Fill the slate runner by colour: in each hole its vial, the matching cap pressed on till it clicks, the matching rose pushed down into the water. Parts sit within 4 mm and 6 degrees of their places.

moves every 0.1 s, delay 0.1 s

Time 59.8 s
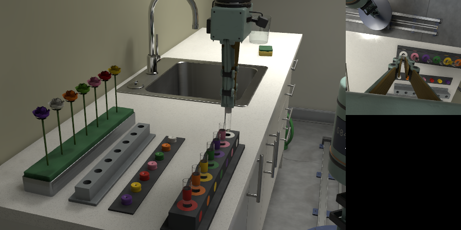C522 R536605530500600500467500406009e606433570

R499521500
R499524500
R500522500500500501500
R500517500
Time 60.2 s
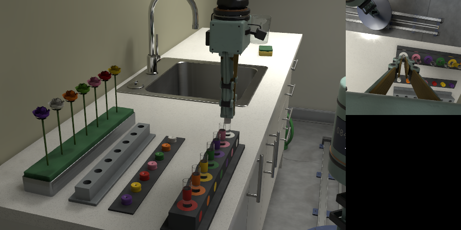C522 R536614530501600500467500406009e601436567

R501510500
R500505500500500500524
R500501500
hold
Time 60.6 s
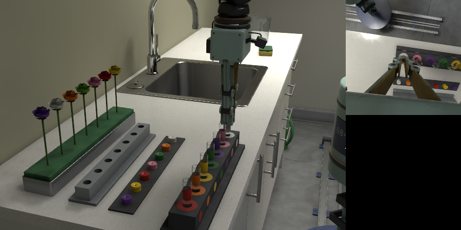C522 R537617530500600500467500406014e598438565

hold
hold
hold
hold
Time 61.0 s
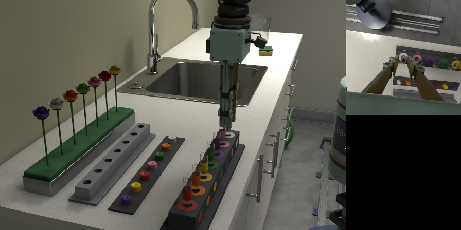C522 R536618530500600500467500406034e598439565

hold
R500489500
R500477500
R499464499
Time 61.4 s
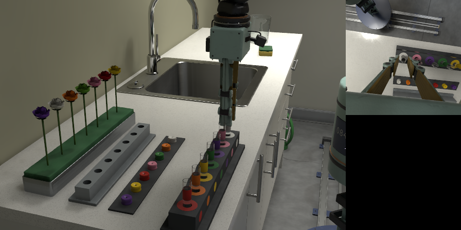C522 R536615530500600500467500406034e599438566

R494463495500500500505
R483474487
R472492480
R461511473
